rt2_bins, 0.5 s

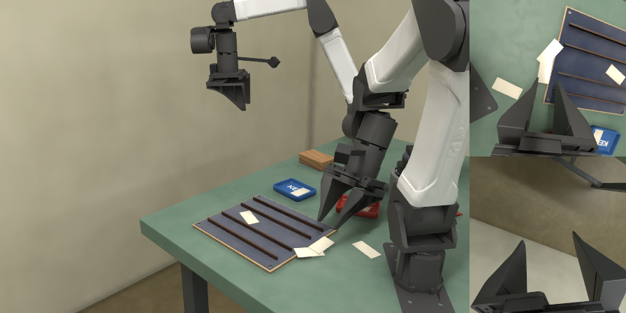R 399 -296 915, -4 0 -100, 3 100 0, 75. L 187 211 845, 32 29 -90, 81 -58 11, 29. Camera 237 858 1212, 16 -92 -37, -99 -16 -2

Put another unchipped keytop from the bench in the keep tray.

0 128 128 128 128 128 128 0 128 135 122 125 128 129 155
